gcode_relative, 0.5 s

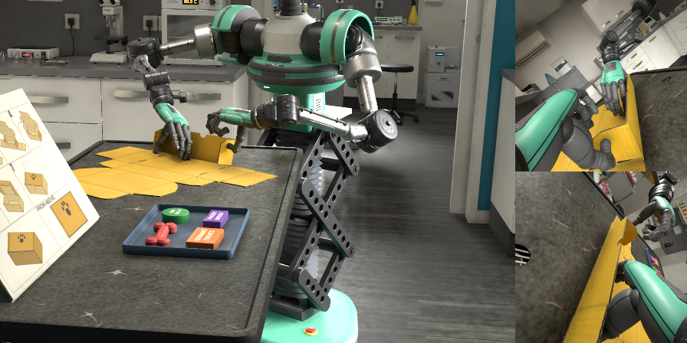R 491 -78 14, 32 0 -95, 5 100 2, 96, tips 15 -13 122, 21 106 124, 4 106 125, -13 107 122, -28 104 102. L 497 91 71, 12 -55 -82, -17 81 -57, 29, tips 16 -16 107, 16 -77 108, 6 -43 75, -10 -40 66, -22 -39 60. Base. Camera 2000 1317 484, -78 -57 -25, -59 81 2

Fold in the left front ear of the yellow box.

T1 G91 G1 X0.1 Y0.8 Z0.1 A-0.1 B0.0 C-0.2 S89.2
T1 M100 (thumb) 0.1 1.4 -0.1
T2 G91 G1 X-27.5 Y-49.6 Z-2.4 A0.2 B0.0 C-9.6 S28.2
